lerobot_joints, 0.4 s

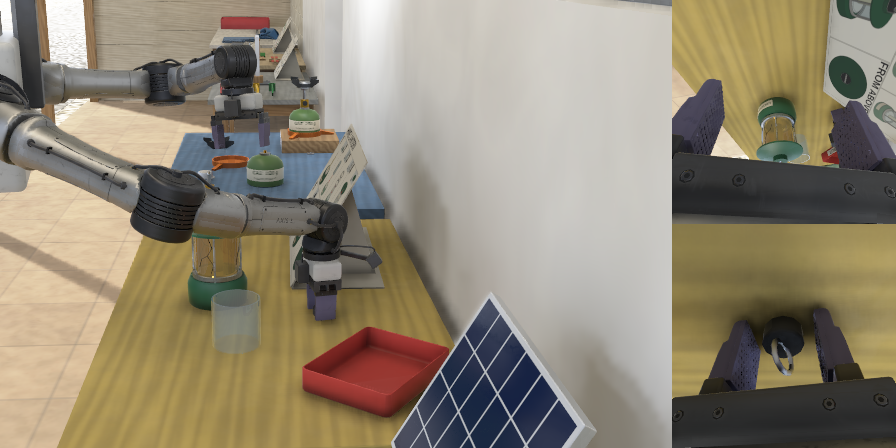R joints 68 41 -84 71 77 -77 -149, 609 -319 13, 0 0 -100, 1 -100 0, 48. L joints 82 28 -72 100 86 -97 131, 525 70 258, 4 -15 -99, 86 -49 11, 94. Torso joints 372. Base. Camera 231 -1813 643, 25 92 -29, 97 -26 1
{"right_j1.pos": 68.0, "right_j2.pos": 40.7, "right_j3.pos": -84.2, "right_j4.pos": 71.0, "right_j5.pos": 76.8, "right_j6.pos": -76.6, "right_j7.pos": -149.4, "right_grip.pos": 52, "left_j1.pos": 82.3, "left_j2.pos": 27.6, "left_j3.pos": -71.7, "left_j4.pos": 99.8, "left_j5.pos": 86.4, "left_j6.pos": -96.7, "left_j7.pos": 130.6, "left_grip.pos": 100, "t1.pos": 372.2, "forward.pos": 0.0, "left.pos": 0.0, "turn_left.pos": 0.0}

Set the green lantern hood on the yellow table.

{"right_j1.pos": 70.1, "right_j2.pos": 42.0, "right_j3.pos": -83.3, "right_j4.pos": 73.8, "right_j5.pos": 77.5, "right_j6.pos": -79.6, "right_j7.pos": -148.4, "right_grip.pos": 52, "left_j1.pos": 82.3, "left_j2.pos": 27.5, "left_j3.pos": -71.7, "left_j4.pos": 99.7, "left_j5.pos": 86.4, "left_j6.pos": -96.7, "left_j7.pos": 130.5, "left_grip.pos": 100, "t1.pos": 372.3, "forward.pos": 0.0, "left.pos": 0.1, "turn_left.pos": 0.0}
